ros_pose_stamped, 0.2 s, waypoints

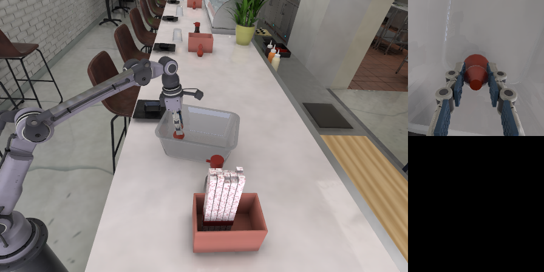R 576 -142 1137, 11 -11 -99, -75 -67 -1, 30. Camera 100 -630 1670, 61 47 -64, 66 -75 8
pose: {position: {x: 0.5757, y: -0.1422, z: 1.1371}, orientation: {x: 0.910, y: -0.407, z: 0.074, w: 0.030}}
gripper: {position: 0.0298}

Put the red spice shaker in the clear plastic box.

pose: {position: {x: 0.5759, y: -0.1422, z: 1.1367}, orientation: {x: 0.910, y: -0.407, z: 0.074, w: 0.030}}
gripper: {position: 0.0508}
